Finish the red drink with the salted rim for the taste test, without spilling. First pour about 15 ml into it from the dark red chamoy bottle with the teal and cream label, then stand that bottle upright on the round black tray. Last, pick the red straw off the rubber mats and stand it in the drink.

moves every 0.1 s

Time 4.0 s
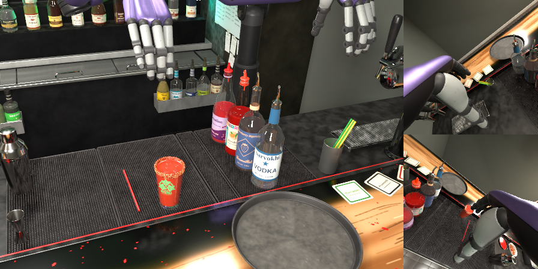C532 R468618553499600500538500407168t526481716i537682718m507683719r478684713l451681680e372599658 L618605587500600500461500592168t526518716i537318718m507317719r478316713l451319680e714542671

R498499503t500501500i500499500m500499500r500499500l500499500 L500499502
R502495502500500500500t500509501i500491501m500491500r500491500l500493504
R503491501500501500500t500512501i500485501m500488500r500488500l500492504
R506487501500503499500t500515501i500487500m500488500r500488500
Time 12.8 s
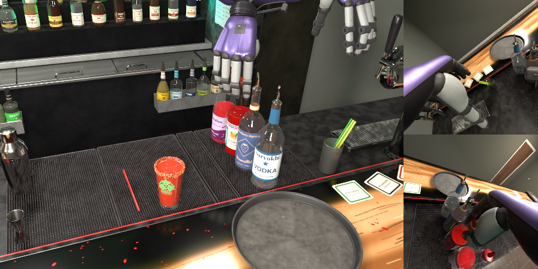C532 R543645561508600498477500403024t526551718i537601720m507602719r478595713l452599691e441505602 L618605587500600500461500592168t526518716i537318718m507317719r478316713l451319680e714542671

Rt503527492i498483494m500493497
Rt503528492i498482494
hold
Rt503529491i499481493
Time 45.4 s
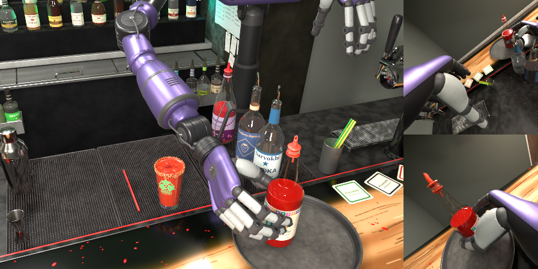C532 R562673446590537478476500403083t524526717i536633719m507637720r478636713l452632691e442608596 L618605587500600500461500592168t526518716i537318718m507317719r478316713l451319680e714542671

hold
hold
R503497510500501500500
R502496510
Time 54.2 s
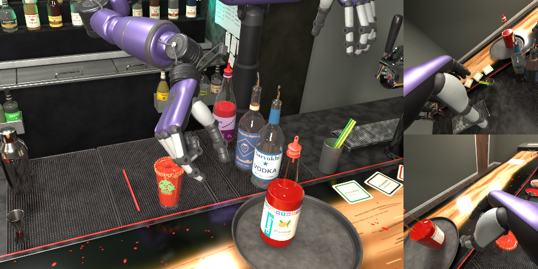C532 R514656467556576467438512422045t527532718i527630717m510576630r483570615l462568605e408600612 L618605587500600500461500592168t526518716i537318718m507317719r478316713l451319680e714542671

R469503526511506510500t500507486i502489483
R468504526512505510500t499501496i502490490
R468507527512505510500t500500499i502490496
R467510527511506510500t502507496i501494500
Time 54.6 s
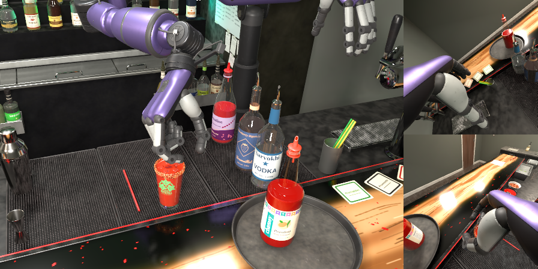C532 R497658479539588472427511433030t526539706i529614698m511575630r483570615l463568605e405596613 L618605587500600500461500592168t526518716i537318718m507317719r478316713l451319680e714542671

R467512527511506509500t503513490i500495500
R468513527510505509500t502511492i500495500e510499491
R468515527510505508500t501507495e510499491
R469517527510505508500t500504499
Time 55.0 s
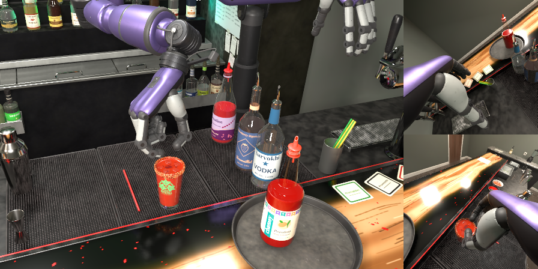C532 R482664490525594479419509442014t529552696i530609699m511575629r483570615l462568605e402594614 L618605587500600500461500592168t526518716i537318718m507317719r478316713l451319680e714542671

R470519527509505507500
R470520526508505507500t500503500
R470522526508505507500
R470523526508504507500i501499499
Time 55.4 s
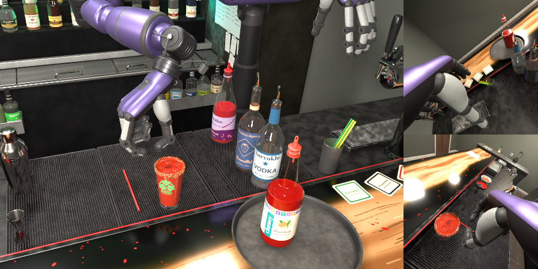C532 R470671499516598485414506449010t529556696i530609699m511575629r483570615l462568605e399594617 L618605587500600500461500592168t526518716i537318718m507317719r478316713l451319680e714542671

R471525526508504506500
R472527525507504506500e509509494
R473529524506504505500e509507493
R474530524506504505500e509510494
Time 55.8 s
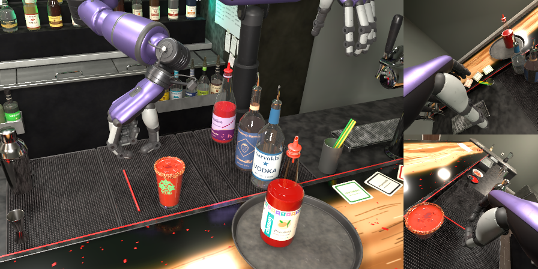C532 R455683510506600493410502456009t529557696i531608698m511575630r483570615l463568605e396593621 L618605587500600500461500592168t526518716i537318718m507317719r478316713l451319680e714542671

R476530522506503504500
R479529520505503504500
R484526515503502503500i499499500
R489523512502501502500
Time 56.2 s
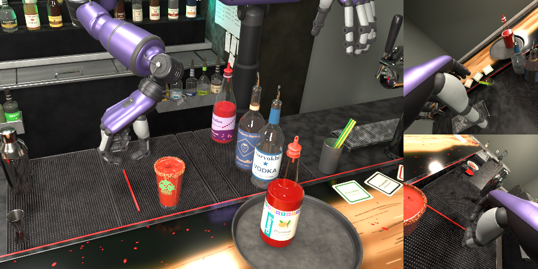C532 R446696518501600498408500460009t529557696i531608698m511576630r483570615l462568605e394595623 L617605587500600500461500592168t526518716i537318718m507317719r478316713l451319680e714542671

R493517507501501502500
R496512505
R498506503i500499500
R499501502
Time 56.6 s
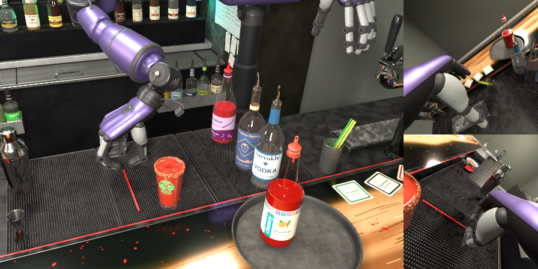C532 R444702520499600499408499461009t529557696i530608698m511575630r483570615l462568605e394597624 L618605587500600500461500592168t526518716i537318718m507317719r478316713l451319680e714542671

hold
Rm499501500
Ri500499500
Ri501499500
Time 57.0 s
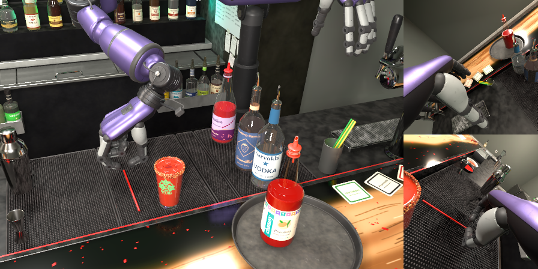C532 R444702520499600499408498461009t529557696i530608698m510576629r483570615l463568605e394597624 L618605587500600500461500592168t526518716i537318718m507317719r478316713l451319680e714542671

R501500501
R502500501
hold
hold
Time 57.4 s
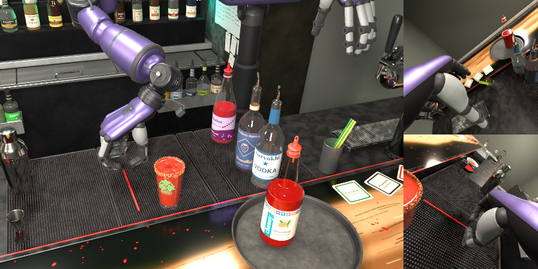C532 R445702520499600499408498461009t529557696i531608698m510576629r483570615l463568605e395598623 L618605587500600500461500592168t526518716i537318718m507317719r478316713l451319680e714542671

hold
R499500501
R498502501
R498504502501500499500
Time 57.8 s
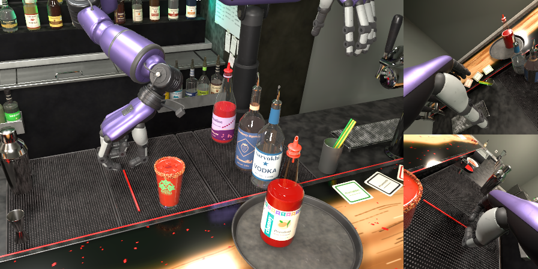C532 R444702520499600499408498461009t529557696i531608698m510576629r483570615l463568605e395598623 L618605587500600500461500592168t526518716i537318718m507317719r478316713l451319680e714542671

R498505502
R497504502
R497504503500501499500
R498504502
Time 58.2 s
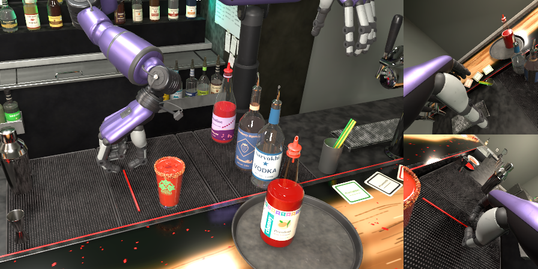C532 R444705520500600500408500461009t529557696i531608698m510576629r483570615l463568605e395598624 L617605587500600500461500592168t526518716i537318718m507317719r478316713l451319680e714542671

R499504501
R499504501
R499504501
R500504502
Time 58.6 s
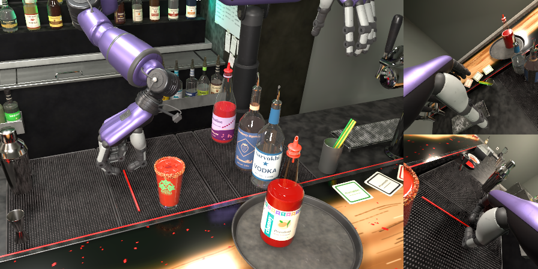C532 R443707520500600501408501462009t529557696i531608698m510576629r483570615l463568605e395599624 L618605587500600500461500592168t526518716i537318718m507317719r478316713l451319680e714542671

R500503502
R499503501
R499503501
R499504502
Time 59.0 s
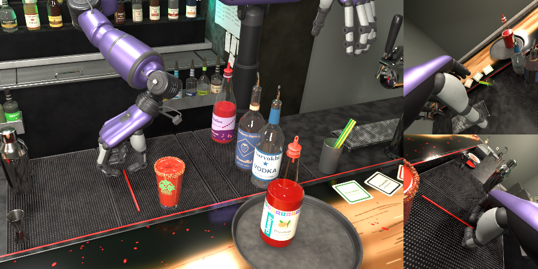C532 R443709520500600501408500462009t529557696i532607698m510576629r483570615l463568605e395600624 L618605587500600500461500592168t526518716i537318718m507317719r478316713l451319680e714542671

R500499502 L500499502
hold
Ri499500500
hold
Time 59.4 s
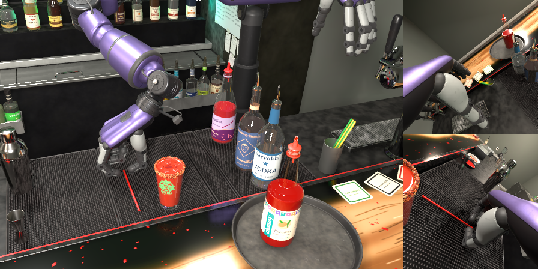C532 R443709520500600500408500462009t529557696i532607698m510576629r483570615l463568605e395600624 L618605587500600500461500592168t526518716i537318718m507317719r478316713l451319680e714542671

hold
hold
Rt500503500i500497500m499500501
Rt500505500i501495500
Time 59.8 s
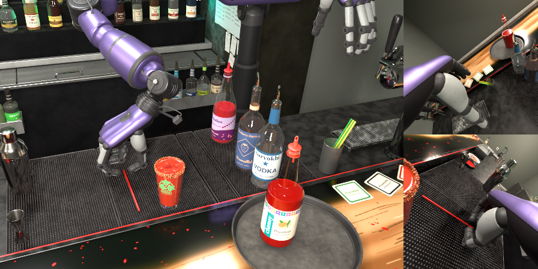C532 R443709520500600500408500462008t529557696i531607698m510576629r483570615l463568605e395600624 L618605587500600500461500592168t526518716i537318718m507317719r478316713l451319680e714542671

hold
Rt500503500i501495500
Rt500502500i501495500
Rt500502500i501495500
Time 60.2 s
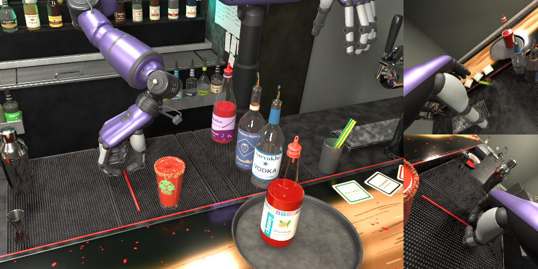C532 R443709521500600500408500462001t529562696i533602699m509576630r483570615l463568605e395600624 L618605587500600500461500592168t526518716i537318718m507317719r478316713l451319680e714542671

Rt500503500i501494500
Rt500503500i501495500m499500500
Rt500504500i501495500
Rt500504500i501495500
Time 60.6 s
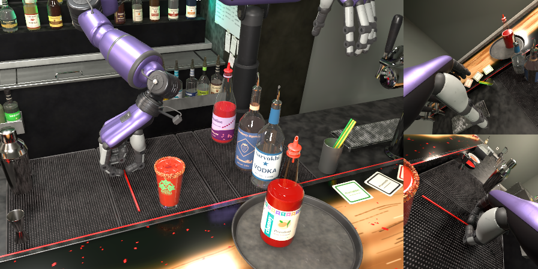C532 R443709521500600500408500462000t529565696i534597699m508576630r483570615l463568605e395600624 L618605587500600500461500592168t526518716i537318718m507317719r478316713l451319680e714542671

Rt500504500
Rt500504500
Rt500500499i499499500m501501500
Rt500502499i499496498m501500499r500500499l501500499
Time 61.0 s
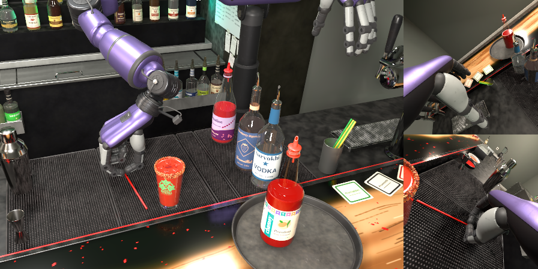C532 R443709520500600500408500462000t529569696i535593699m508576630r483570615l463568605e395600624 L618605587500600500461500592168t526518716i537318718m507317719r478316713l451319680e714542671

Rt501505498i500493497m502500495r500500495l501501495
Rt501508497i500492496m501499494r500500495
Rm501500494r500500495l501501496
R500498502m501500494r500501495l501501496
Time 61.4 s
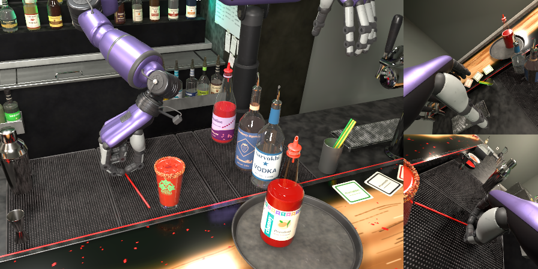C532 R444709520500600500408500462000t529569696i533592699m510576623r483570610l463569600e395600624 L618605587500600500461500592168t526518716i537318718m507317719r478316713l451319680e714542671

R499496502i500492496m501500495r500501495l501501496
R499492501m501500495r500501495l501501496
R499488500m500500495r499501495l500501496
R499485500m500500495r499501495l500501496
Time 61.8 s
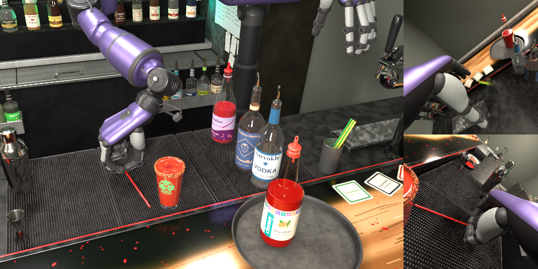C532 R443707521500600500408500462000t528569696i532591698m512576617r483571604l463571595e395599624 L618605587500600500461500592168t526518716i537318718m507317719r478316713l451319680e714542671

R500489501m500501495r499501496l500501496
Rr500502497l500501497
Rm500502497r500502498l500501498
Rm500502498r499503498
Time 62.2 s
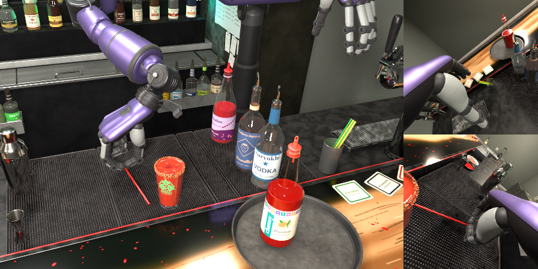C532 R444703521500600500408500462000t528569696i532591698m512577611r483573599l462573590e394598624 L618605587500600500461500592168t526518716i537318718m507317719r478316713l451319680e714542671

R499498500
R498491496500498502500
R497483490501497503500
R496476482501495505500
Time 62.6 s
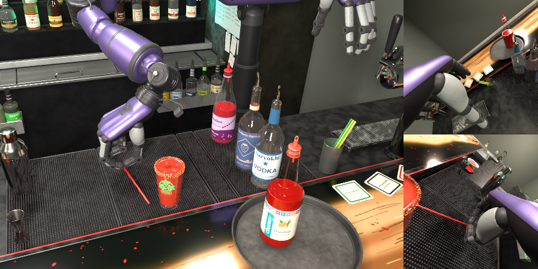C532 R443701519498600501408499460000t528569696i532591698m512579610r482575598l461573589e395598623 L618605587500600500461500592168t526518716i537318718m507317719r478316713l451319680e714542671

R495472473502493508500
R494467467502491511500
R495464464502489512500
R497462464502488514500e534500469
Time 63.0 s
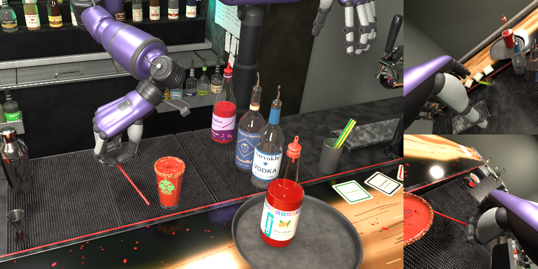C532 R440688506486599504414490449000t528569696i532591698m512579610r482575598l461573589e402597616 L618605587500600500461500592168t526518716i537318718m507317719r478316713l451319680e714542671

R498462466501488514500e534498469 L499499502
R500463468500488514500e532498472
R502465471500487514500e530498475
R504465473500487515500
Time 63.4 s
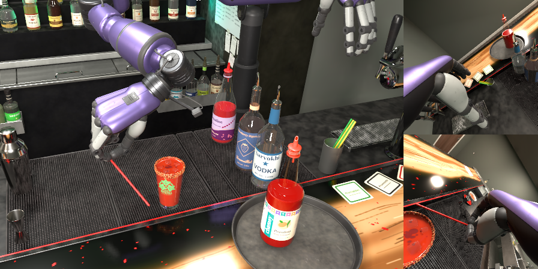C532 R439671490463593505431476432000t528569696i532591698m512579610r482575598l461573589e411593607 L618605587500600500461500592168t526518716i537318718m507317719r478316713l451319680e714542671

R505466476500487515500
R507467480500487514500
R509468482500487514500
R510469485500487514500
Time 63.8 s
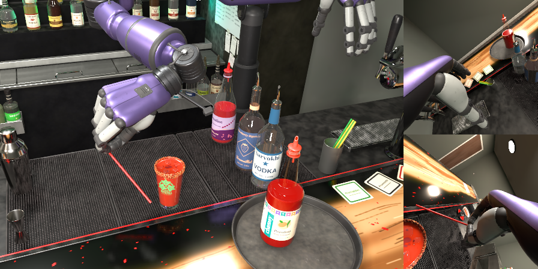C532 R441656479444583499451466420000t528569696i532591698m512579610r482575598l461573589e416590603 L618605587500600500461500592168t526518716i537318718m507317719r478316713l451319680e714542671

R512470488501486514500e517493487
R514470492501486513500
R516471495502487513500
R518472498502488513500
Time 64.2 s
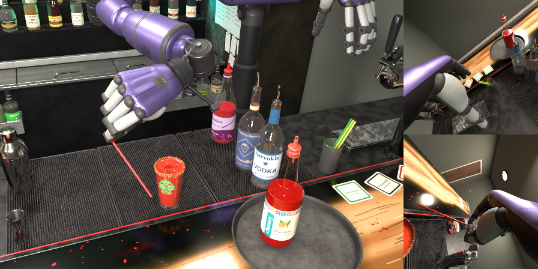C532 R446642474429569489476461411000t528569696i532591698m512579610r482575598l461573589e417585601 L618605587500600500461500592168t526518716i537318718m507317719r478316713l451319680e714542671

R519473501502488513500
R521475505503487513500
R523476509503487513500
R525477513503488513500e512494491
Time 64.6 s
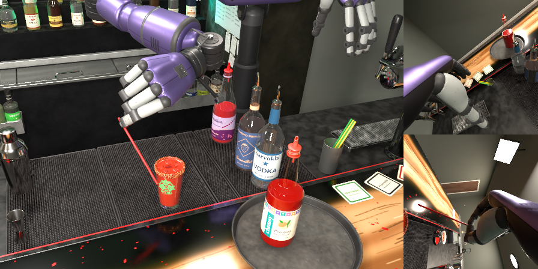C532 R454631474420556478498461408000t528569696i532591698m512579610r482575598l461573589e416582601 L618606587500600500461500592168t526518716i537318718m507317719r478316713l451319680e714542671

R527479517503489513500
R529481519503489513500t500508496
R528486521504489512500
R522490520504491511500
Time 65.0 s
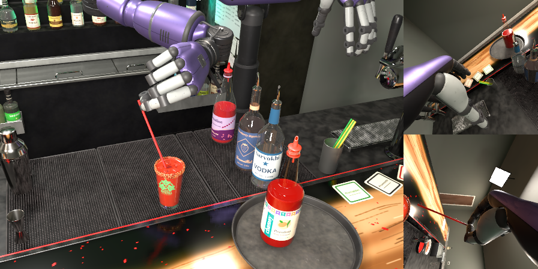C532 R467621482416538462526467409000t528569696i532591698m512579610r482575598l461573589e413579602 L618605587500600500461500592168t526518716i537318718m507317719r478316713l451319680e714542671

R516494517503494509500
R510498512502496506500e511500492
R506501507502497504500
R502502504
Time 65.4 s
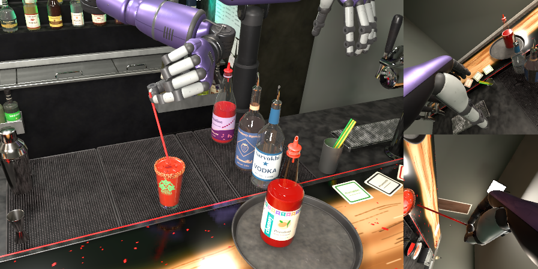C532 R473619486416530455537473411000t528569696i532591698m512579610r482575598l461573589e412577603 L618605587500600500461500592168t526518716i537318718m507317719r478316713l451319680e714542671

R500501502501500501500
hold
hold
R500504503502500498500
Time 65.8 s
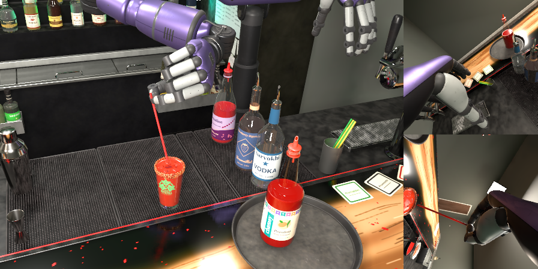C532 R473619487415529455538474411000t528569696i532591698m512579610r482575598l461573589e412578603 L618605587500600500461500592168t526518716i537318718m507317719r478316713l451319680e714542671

R501510503503499497500
R501516502502498498500
R500519502
R500520502
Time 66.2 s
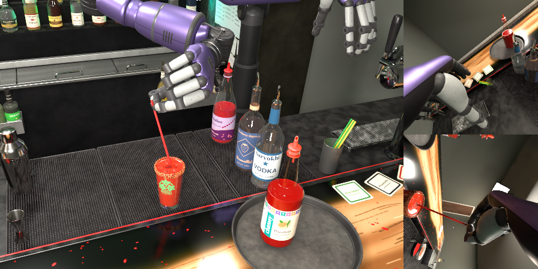C532 R473625487417533455538476411000t528569696i532591698m512579610r482575598l461573589e412579603 L618605587500600500461500592168t526518716i537318718m507317719r478316713l451319680e714542671

R501519501
R503523501e518511489
R503527501e520512488
R503529501e520515489
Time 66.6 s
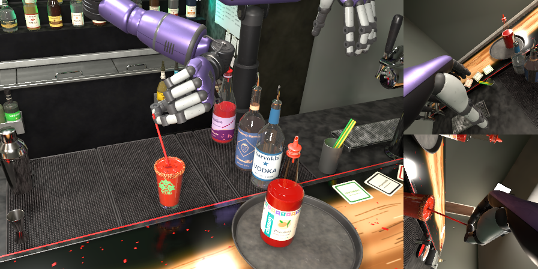C532 R474636487417533455538475411000t528569696i532591698m512579610r482575598l461573589e414583602 L618605587500600500461500592168t526518716i537318718m507317719r478316713l451319680e714542671

R502530500e520517490
R503531501e521517490
R503529501e519515491
R503526502
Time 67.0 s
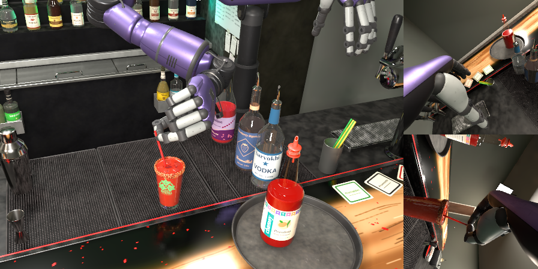C532 R476650486417532455538475411000t528569696i532591698m512579610r482575598l461573589e418588601 L618605587500600500461500592168t526518716i537318718m507317719r478316713l451319680e714542671

R502522502
R501515501
R500509501
R500503502
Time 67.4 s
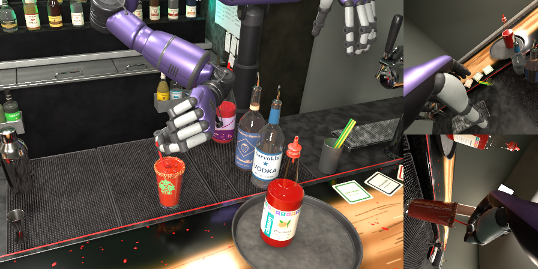C532 R476657486417532455538475411000t528569696i532591698m512579610r482575598l461573589e421592600 L618605587500600500461500592168t526518716i537318718m507317719r478316713l451319680e714542671

R500500502
R500499502
hold
hold
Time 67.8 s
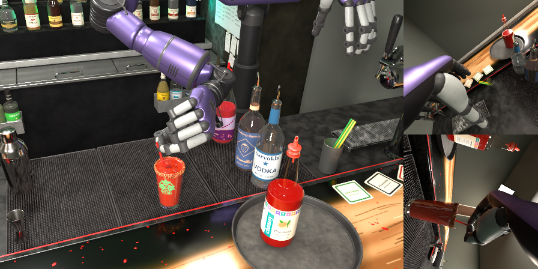C532 R477658486417533455539476411000t528569696i532591698m512579610r482575598l461573589e420592601 L618605587500600500461500592168t526518716i537318718m507317719r478316713l451319680e714542671

Rt499507497i501494497
Rt500503499i501497499
Rt500499500i500501500l500500501
Rt501498500i500502500l500500501
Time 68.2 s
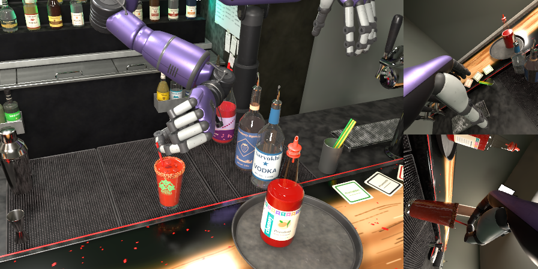C532 R476658486417533455539476411000t528569696i532591698m512579610r482575598l461573589e420592601 L618605587500600500461500592168t526518716i537318718m507317719r478316713l451319680e714542671

Rt500497500i499503500l501500500
Rt501491500i499511500m500498507r500499503l502497504
Rt501483502i498517499r501496511l501498504
Rt500479503i498517499m499498513r500499508l501497509
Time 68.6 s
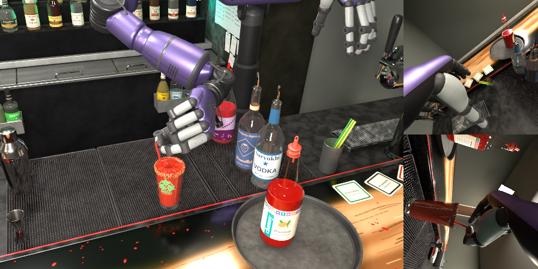C532 R476658486417533455539476411006t529558696i531603698m512577615r482572603l461571593e420592601 L618605587500600500461500592168t526518716i537318718m507317719r478316713l451319680e714542671

Rt500486501i498516500m499500511r500499504l501499506
Rm499500510r500500504l501500505
Rt500499498m500500504l501500503
Rt500500498m500500503r500500504l501500503
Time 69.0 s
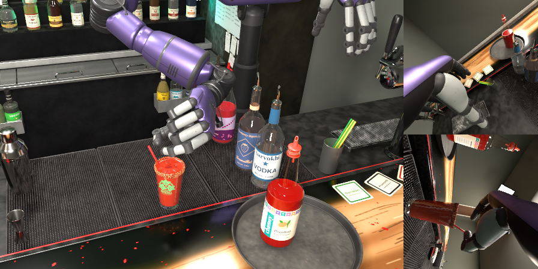C532 R476658486417533455539476411027t528544697i529619698m511576628r483572610l462570600e420592601 L618605587500600500461500592168t526518716i537318718m507317719r478316713l451319680e714542671

Rr500500504l501500503
Rl501499502
Rm500500501r500499503l501499502
R500498501
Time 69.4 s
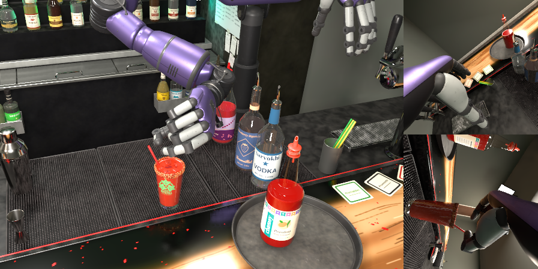C532 R476658486417533455539476411027t528544696i529620698m511576630r483571614l463569604e420592601 L618605587500600500461500592168t526518716i537318718m507317719r478316713l451319680e714542671

hold
R499494502
R499489503
R503479504
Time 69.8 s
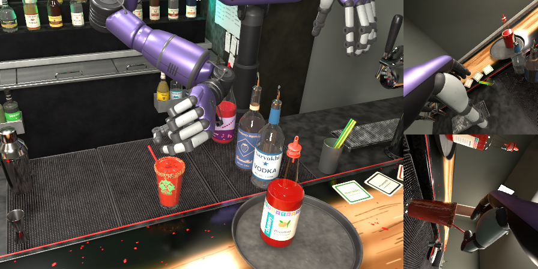C532 R477656486417533455539476411027t528544696i529620698m511576630r483571615l463568604e420591601 L618605587500600500461500592168t526518716i537318718m507317719r478316713l451319680e714542671

R508471507e513493490
R515464509
R521461510
R521464510
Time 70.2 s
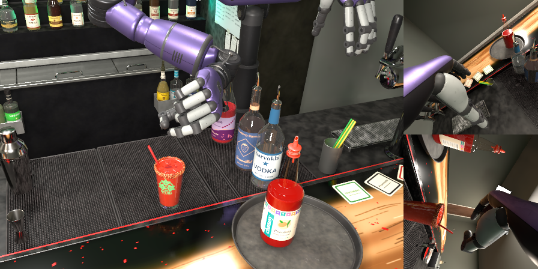C532 R481644489418533454540475412027t528544696i529620698m511576630r483571615l463568604e420587600 L618605587500600500461500592168t526518716i537318718m507317719r478316713l451319680e714542671

R518469509
R512476507e520496487
R509482506e519497488
R505489503e517500490
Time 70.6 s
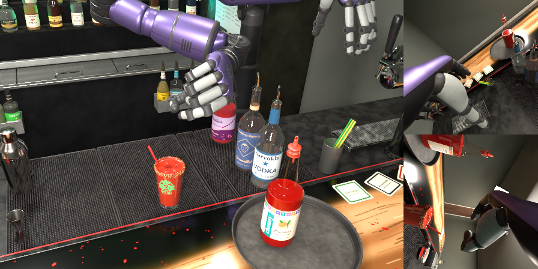C532 R488631493418533454539475411027t528544696i529620698m511576630r483571615l463568604e422583598 L618605587500600500461500592168t526518716i537318718m507317719r478316713l451319680e714542671

hold
hold
R499500502
hold
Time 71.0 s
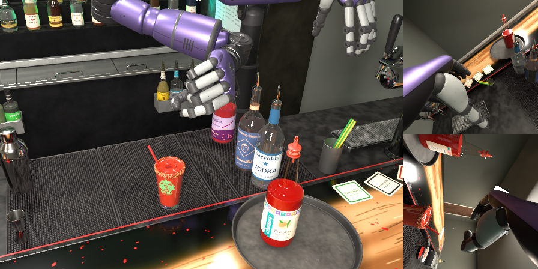C532 R489630493417533455539476411027t528544696i529620698m511576630r483571615l463568604e423583597 L618605587500600500461500592168t526518716i537318718m507317719r478316713l451319680e714542671

hold
hold
hold
hold
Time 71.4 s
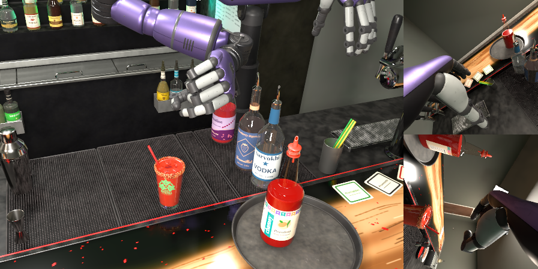C532 R489630493417533455539476411027t528544696i529620698m511576630r483571615l463568604e423583597 L618605587500600500461500592168t526518716i537318718m507317719r478316713l451319680e714542671

hold
hold
hold
hold
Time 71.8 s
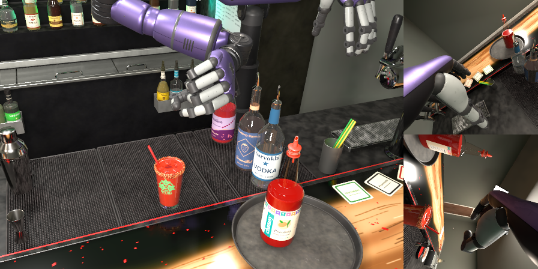C532 R489630493417533455539476411027t528544696i529620698m511576630r483571615l463568604e423583597 L618605587500600500461500592168t526518716i537318718m507317719r478316713l451319680e714542671

hold
hold
hold
hold
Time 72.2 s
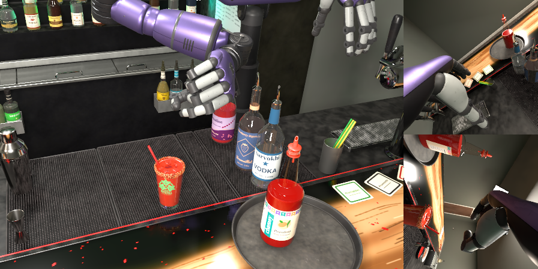C532 R489630493417533455539476411027t528544696i529620698m511576630r483571615l463568604e423583597 L618605587500600500461500592168t526518716i537318718m507317719r478316713l451319680e714542671

done
